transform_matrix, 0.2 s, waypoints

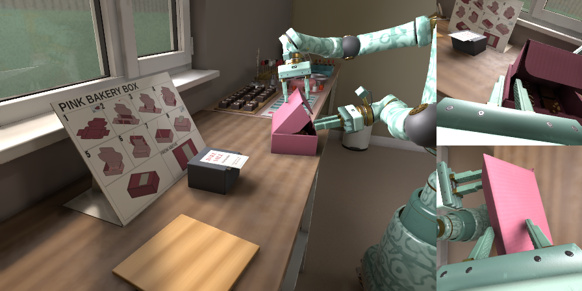R 554 -71 159, -17 42 -89, 98 1 -18, 63. L 488 72 112, 96 5 -27, 7 -100 4, 20. Base. Camera 617 1012 425, 19 -90 -39, -98 -20 0
right matrix: 0.068 0.984 -0.167 0.554 0.906 0.009 0.423 -0.071 0.418 -0.180 -0.890 0.159; gripper: 0.063
left matrix: 0.268 0.067 0.961 0.488 0.054 -0.997 0.054 0.072 0.962 0.037 -0.271 0.112; gripper: 0.020
base: 0.000 0.000 0.000

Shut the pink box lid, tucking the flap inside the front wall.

right matrix: 0.070 0.984 -0.165 0.555 0.908 0.005 0.418 -0.071 0.412 -0.179 -0.893 0.156; gripper: 0.062
left matrix: 0.353 0.065 0.933 0.491 0.054 -0.997 0.050 0.113 0.934 0.033 -0.356 0.114
